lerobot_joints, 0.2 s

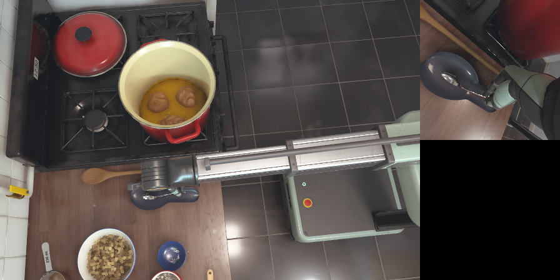R joints -1 88 201 201 -6 -101 92, 815 24 36, -17 52 -84, -15 -85 -50, 0, tips 14 39 124, 24 51 126, 6 53 125, -11 43 56. Torso joints 700. Camera 739 177 1059, -4 -29 -96, -100 10 1
{"j1.pos": -1.0, "j2.pos": 87.9, "j3.pos": 200.8, "j4.pos": 200.8, "j5.pos": -5.7, "j6.pos": -101.0, "j7.pos": 92.3, "grip.pos": 0, "thumb_x.pos": 14.3, "thumb_y.pos": 38.9, "thumb_z.pos": 124.4, "index_x.pos": 24.4, "index_y.pos": 51.1, "index_z.pos": 125.8, "middle_x.pos": 6.1, "middle_y.pos": 53.2, "middle_z.pos": 125.3, "ring_x.pos": -10.7, "ring_y.pos": 42.8, "ring_z.pos": 55.5, "t1.pos": 700.3}

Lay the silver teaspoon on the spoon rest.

{"j1.pos": -1.0, "j2.pos": 87.9, "j3.pos": 200.8, "j4.pos": 200.8, "j5.pos": -5.7, "j6.pos": -101.0, "j7.pos": 92.4, "grip.pos": 0, "thumb_x.pos": 14.5, "thumb_y.pos": 38.5, "thumb_z.pos": 124.4, "index_x.pos": 23.9, "index_y.pos": 51.6, "index_z.pos": 125.8, "middle_x.pos": 6.2, "middle_y.pos": 53.6, "middle_z.pos": 125.3, "ring_x.pos": -10.2, "ring_y.pos": 42.4, "ring_z.pos": 55.7, "t1.pos": 700.3}
